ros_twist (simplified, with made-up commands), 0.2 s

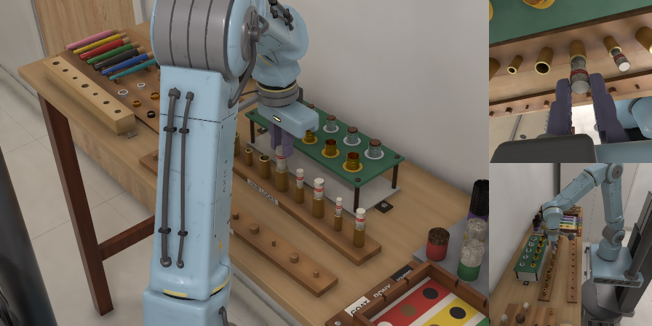R 412 235 106, 0 0 -100, -1 -100 0, 18. Base. Camera -193 -477 765, 48 64 -60, 78 -63 -5

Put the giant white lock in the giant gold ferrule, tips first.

twist: {linear: {x: 0.003, y: -0.004, z: 0.168}, angular: {x: 0.00, y: 0.00, z: 0.00}}
gripper: {position: 0.014}
cmd_vel: {linear: {x: 0.000, y: 0.000}, angular: {z: 0.00}}
